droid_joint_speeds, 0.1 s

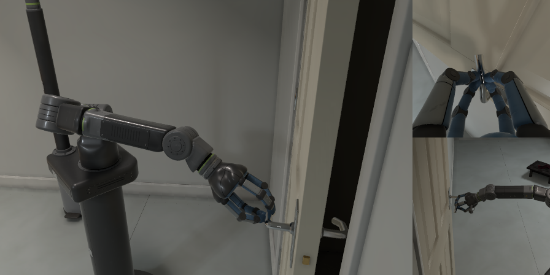R joints 133 63 79 81 103 -28 -138, 111 -751 1000, 36 -76 -54, -16 -62 77, 13, tips 0 -15 144, 14 4 144, 6 14 144, -9 -4 143. Camera -392 -1173 1503, 56 71 -43, 78 -63 -1

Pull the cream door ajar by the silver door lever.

[0.46, -0.20, 0.19, 0.45, 0.20, -0.03, 0.40, 1.00, 0.010, 0.001, 0.000, 0.000, 0.000, 0.000, -0.009, 0.000, 0.001, 0.000, 0.000, 0.000]
